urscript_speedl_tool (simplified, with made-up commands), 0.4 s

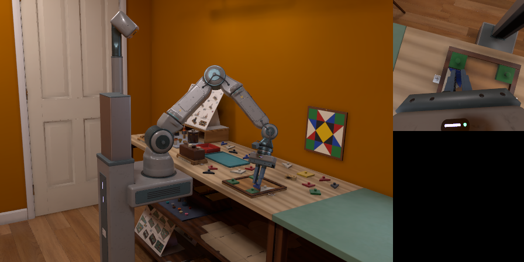R 279 555 1564, -24 92 -31, -80 0 60, 12. Base. Camera 604, 1 21 98, 100 -2 0

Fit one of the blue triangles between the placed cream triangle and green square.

speedl(in_tool([-0.009, 0.002, 0.015, 0.01, 0.00, -0.02]), a=5)
rq_move(255)
set_base([0.000, 0.000, 0.000])
